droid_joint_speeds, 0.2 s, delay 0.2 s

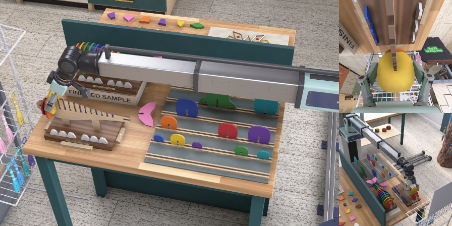R joints -2 91 291 290 -1 -63 3, 1194 45 126, 46 0 -89, 1 100 1, 82. Torso joints 654. Base. Camera 412 1236 1384, 20 -68 -70, -97 -25 -4

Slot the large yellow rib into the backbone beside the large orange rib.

[0.00, -0.06, -0.001, -0.001, 0.00, 0.06, 0.00, 0.25, 0.000, 0.000, 0.000, 0.00]
